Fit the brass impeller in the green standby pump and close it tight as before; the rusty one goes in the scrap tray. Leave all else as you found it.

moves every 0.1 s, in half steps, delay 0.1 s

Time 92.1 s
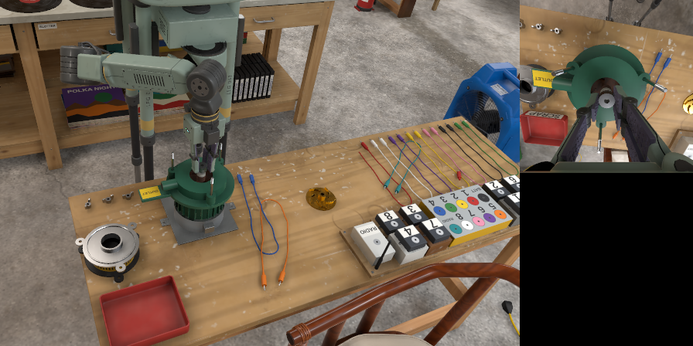C543 R488701465500600500572500569023e409667501

hold
R501500502500496500500
R500500500500500500500
R500500500
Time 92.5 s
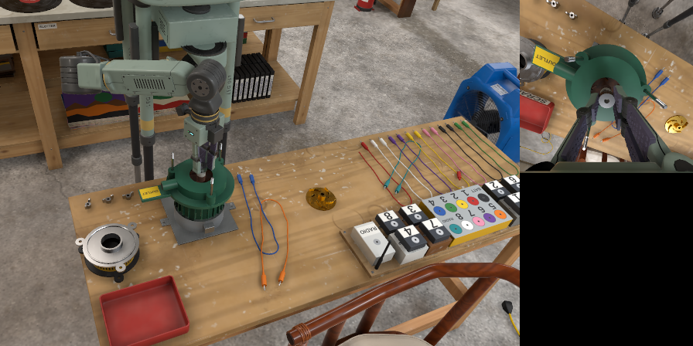C543 R488701465500600500563500577023e410669499

R500496500
R500476500e505482502
R500454500e510470503
R498434501500508500500e511458506
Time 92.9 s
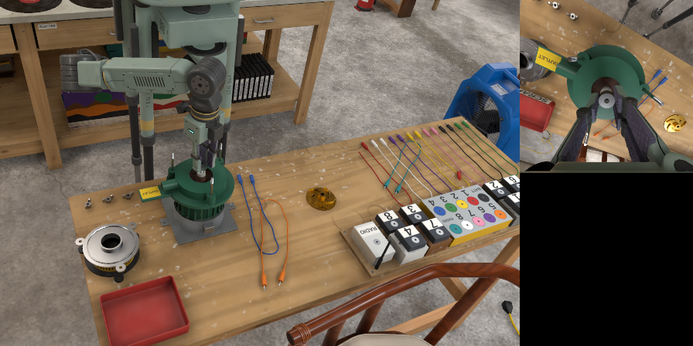C543 R488697465500600500564500577023e410666500

R491426499500522500500e510450515
R461442493500556500500e493452543
R429470487500590500500e473462570
R406498484500612500500e463472587
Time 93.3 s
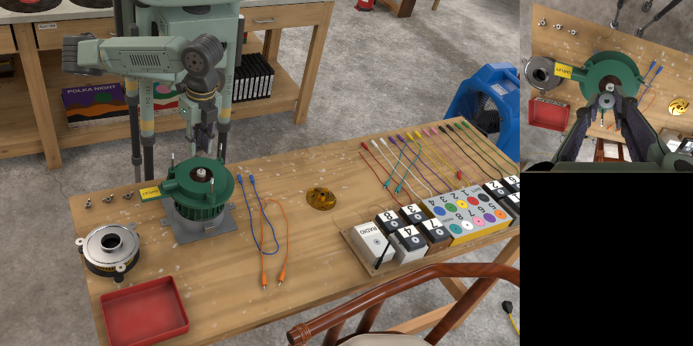C543 R483686464500600500582500557023e411659504

R399516483500616500500e463488583
R399524483501616502500e467496577
R397524482501616502500e471506565
R402522484500614500500e477506558
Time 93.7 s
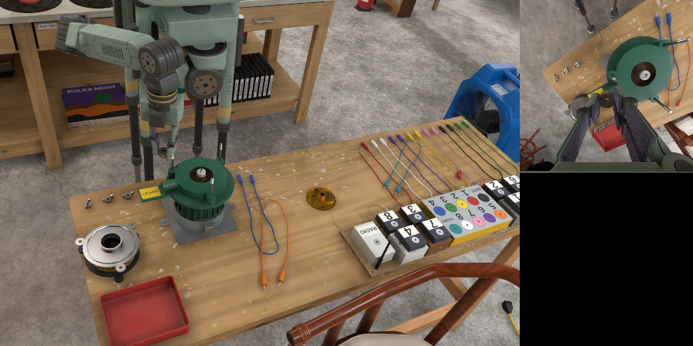C543 R460689460500600500595500470023e402656523

R399526483500618500500e480506555
R402534484501616502500e484506549
R406542484501616502500e486510542
R415554485499616503500e491504538
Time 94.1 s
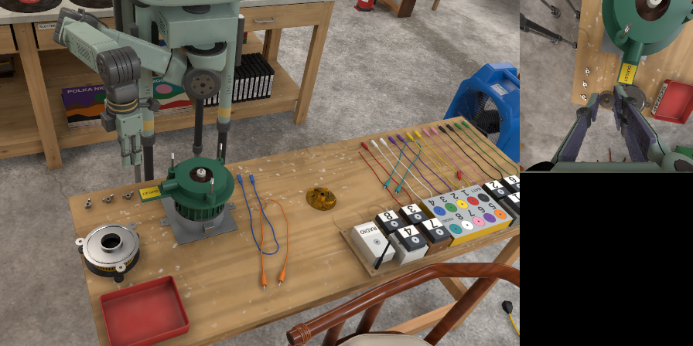C543 R440696457501600501541500409023e398658533

R424566486499616503500e491506533
R436580490501616502500e484530521
R450590491500616500500e484536515
R466598494498618501500
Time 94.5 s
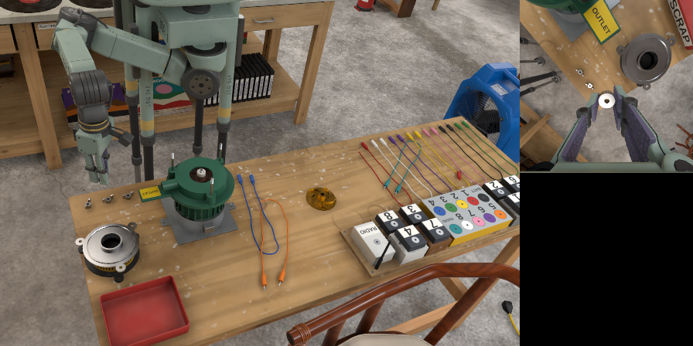C543 R426712454501600501461501408023e396662538

R480598497499610503500
R491592499501582502500
R497586499500550500500
R500580500498524501500
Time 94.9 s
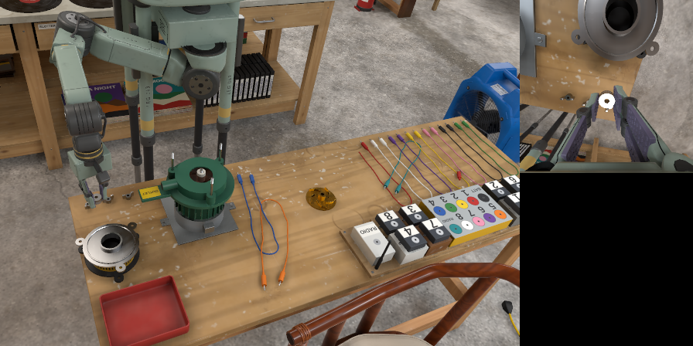C543 R423729454500600501418500443023e395664539

R503572501498508501500
R502556499
R500540500
R500520500
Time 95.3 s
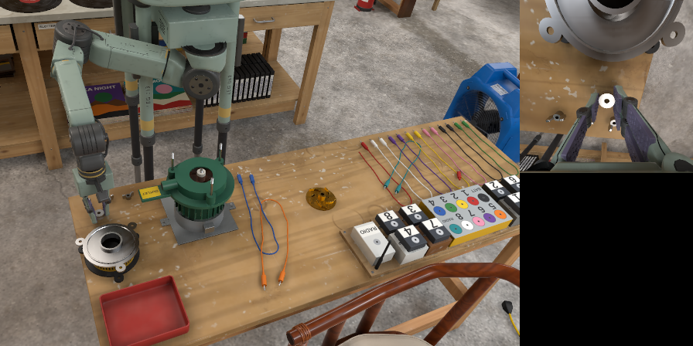C543 R424744454500600500414500449023e393671538

R500508500500500500515
hold
hold
hold
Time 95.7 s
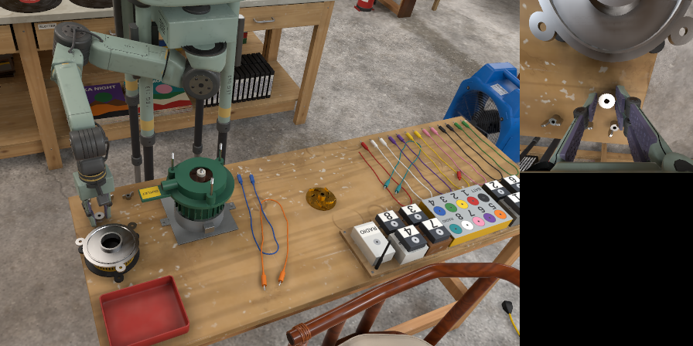C543 R424745454500600500414500449037e393672538

hold
hold
R500470500
R500436500
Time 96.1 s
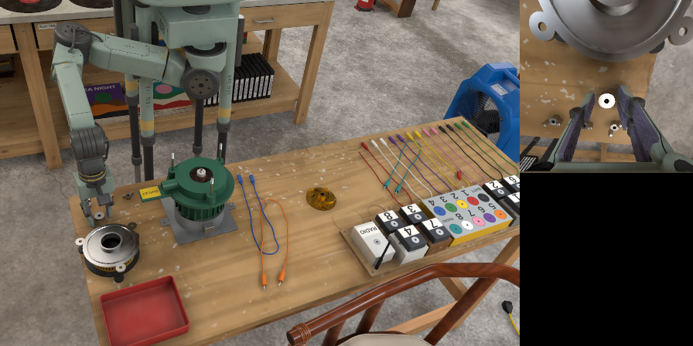C543 R424745454500600500414500449038e393672538

R502400499
R507386502
R518378502e513460501
R532376505e508478493
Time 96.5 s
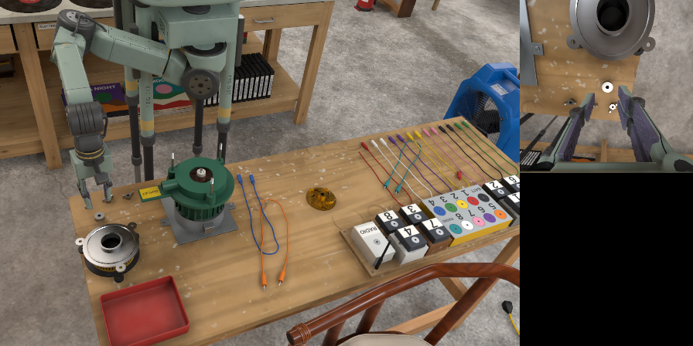C543 R425721454500600500414500449038e396661539

R552380508e508484482
R569394512e511484472
R589408515e514484463
R603420518e516488451
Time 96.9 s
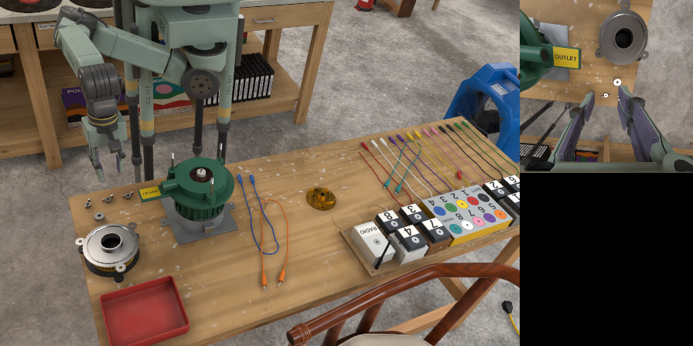C543 R438698456500600500414499449038e398658535

R617440520e518488442
R623454519e524488435
R628466522e529492425
R628474522e534498416
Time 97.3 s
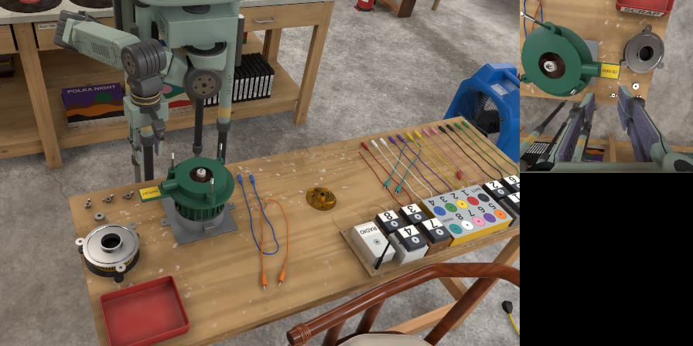C543 R463688460499600500414499449038e403655522

R628482522e542494413
R621494520e546496418
R587528516e529500448
R543564507e507514478
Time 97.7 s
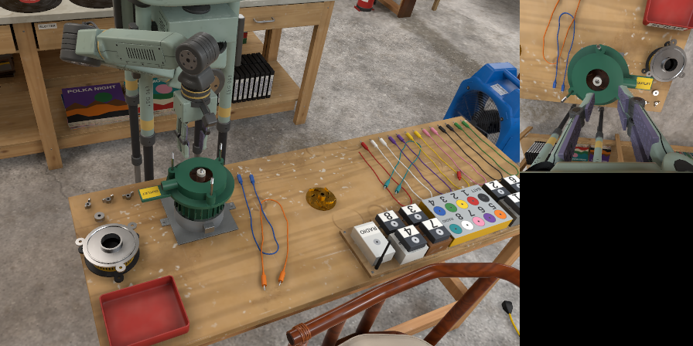C543 R485686464499600500414499449038e410654509

R513580501
R504576500
R502560499
R500542500499500498478
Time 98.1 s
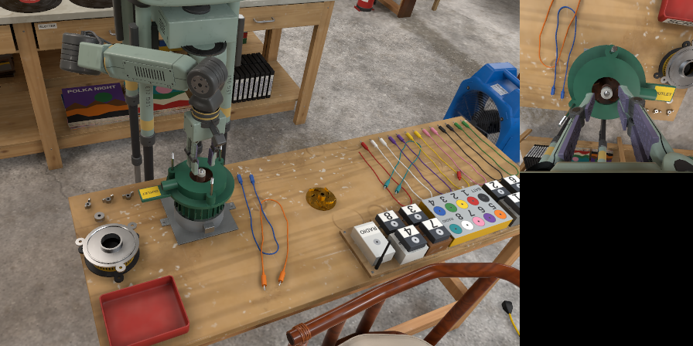C543 R488702465500600500414500449038e410659505

R498522501
hold
R500502500
hold
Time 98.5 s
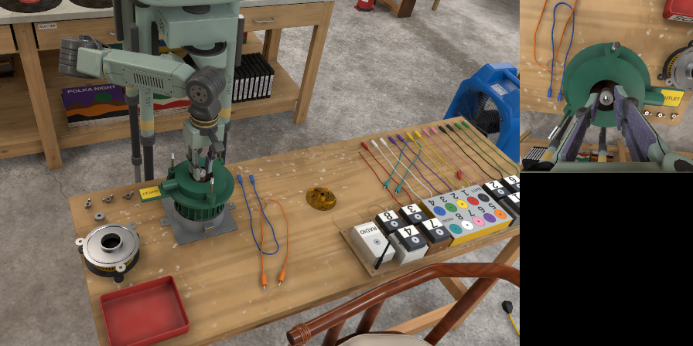C543 R488705465500600500414500449020e409661505

hold
hold
R500500500500500500496
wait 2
R500476500
R500450500
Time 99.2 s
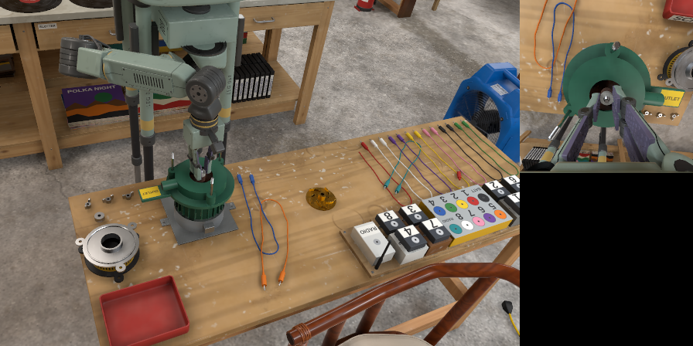C543 R488705465500600500414500449019e409660505

R500424500
R496418500501502502500
R466424496501516502500e499484513
R431444492500532500500
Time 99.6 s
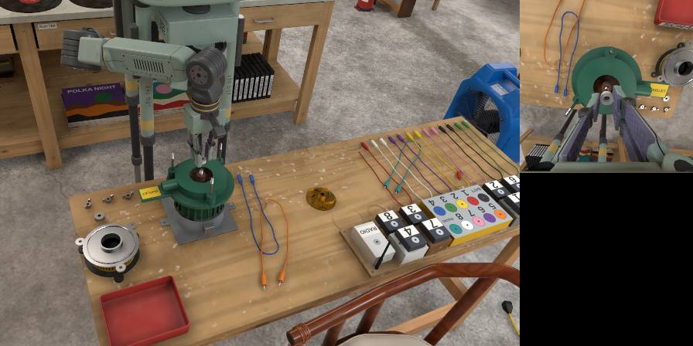C543 R487690465500600500413500450019e411654507

R395480489502544499500
R375512488500550500500
R371540487501550502500
R377556487501550502500e460526581
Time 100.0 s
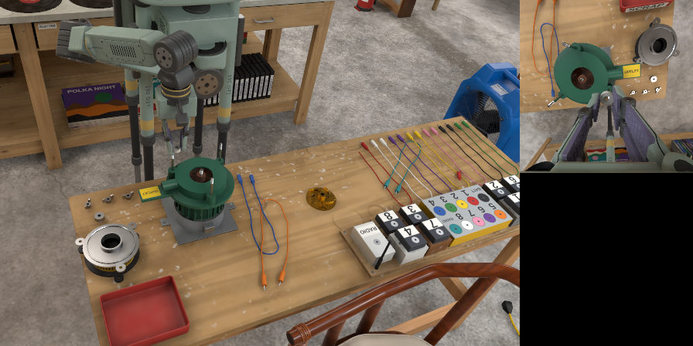C543 R466687463501600500402501479019e401659521

R387576490501550502500e467526577
R402592490499550503500
R424610492498550501500
R444622494498550501500
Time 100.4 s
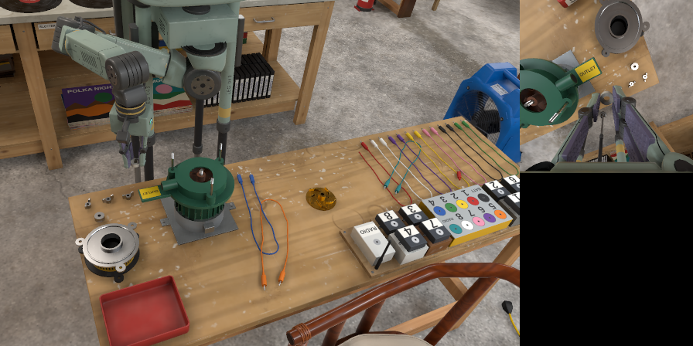C543 R446701461500600501401500510019e396663532

R464632496500550500500
R482632498501548502500
R494620500499540503500
R500602500498528501500
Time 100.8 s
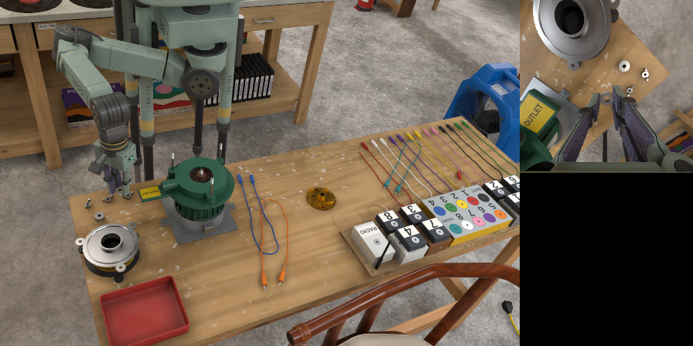C543 R437727460501600501410500545019e393673538

R501574502498516501500
R500548500500506500500
R502522499
R502510499500500500518
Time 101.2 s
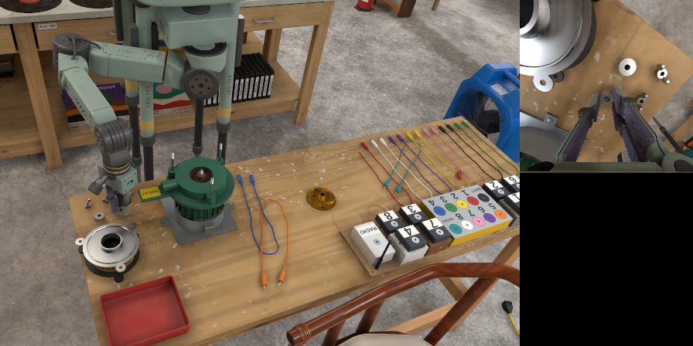C543 R437744460500600500417500557019e391680537

R500502500
hold
hold
hold
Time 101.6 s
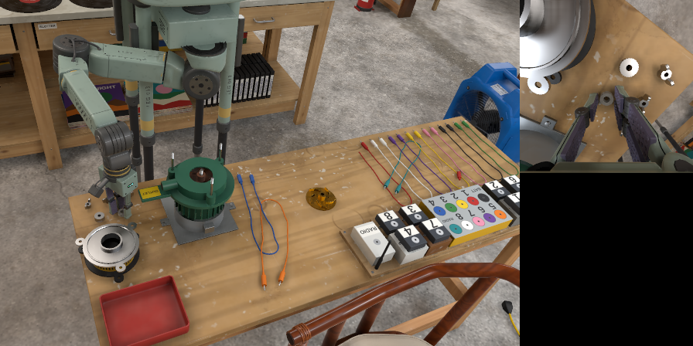C543 R437745460500600500418500557035e391680538

hold
hold
hold
R500468500500496500500
R500434500500490500508e503474503
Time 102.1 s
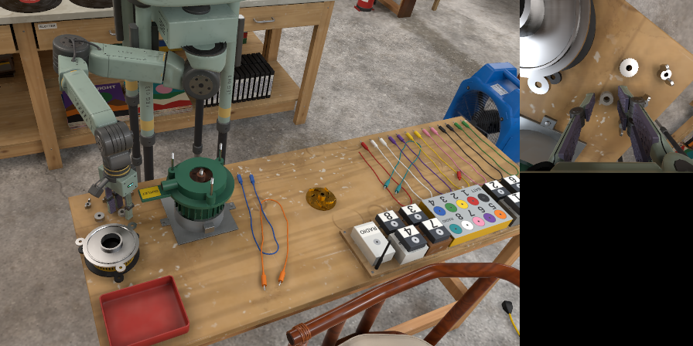C543 R437743460500600500417500556038e392679538

R500398500500466500500e505464502
R502380499500438500500e507462497
R510368498500422500500e510460488
R523368498500418500500e519440482
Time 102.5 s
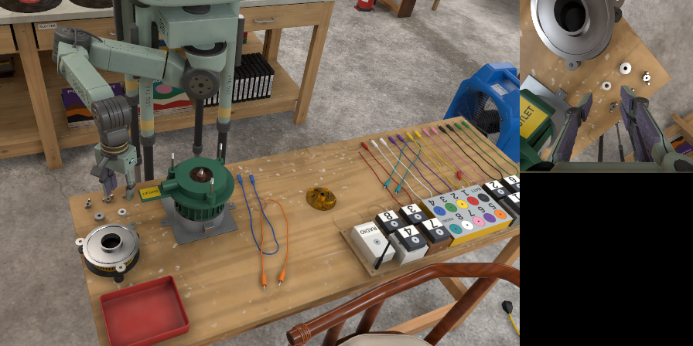C543 R438720460500600500403500523046e393672537

R542374492500416500500e526428473
R560384490502416499500e530438454
R585398487502416499500e531460430
R601416485500418500500e536472416
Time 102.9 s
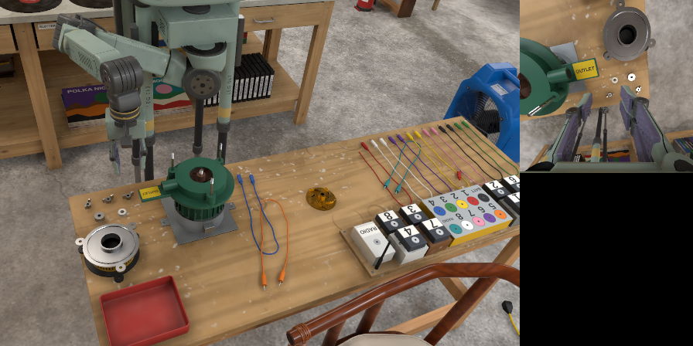C543 R449695458500600500406500465046e399660529

R620434482500416500500e545476404
R627454484500416500500
R628484483502418499500
R616514484502424499500
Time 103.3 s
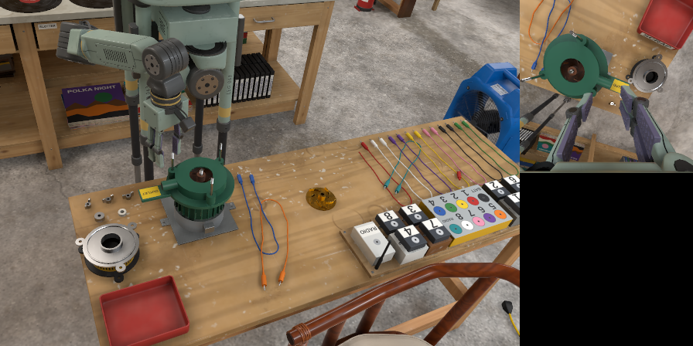C543 R471685455500600500436500423046e406656514

R575548489499446498500
R531574497499472498500
R503584501499492498500
R498578501e484524508
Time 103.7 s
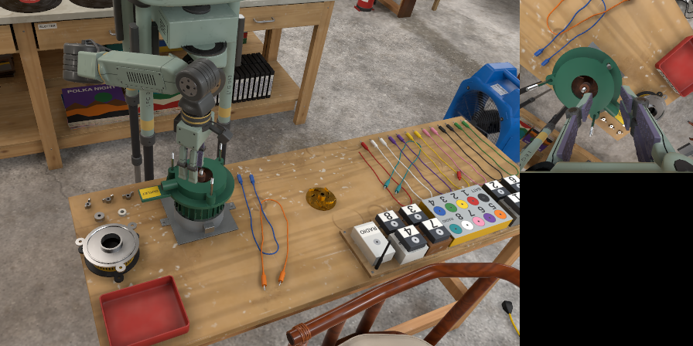C543 R484698454500600500465500406046e411663500

R500564500e489498517
R500542500500500500482e493490515
R498522501
R501508502
